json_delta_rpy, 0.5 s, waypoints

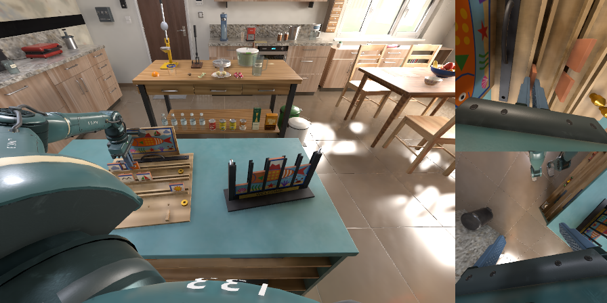R 320 -240 418, 0 0 -100, 0 100 0, 110. L 322 699 57, 0 0 -100, -76 -65 0, 7. Base. Head 34 40. Camera 99 48 583, 63 43 -64, 56 -83 0

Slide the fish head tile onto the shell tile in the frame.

{"right": {"position": {"x": 0.1, "y": 0.2, "z": 0.0}}, "left": {"position": {"x": 6.1, "y": -21.9, "z": 186.0}, "rotation": {"roll": -0.1, "pitch": 0.1, "yaw": 0.2}, "grip": 0.00}, "head": {"pan": -0.1, "tilt": 0.0}}
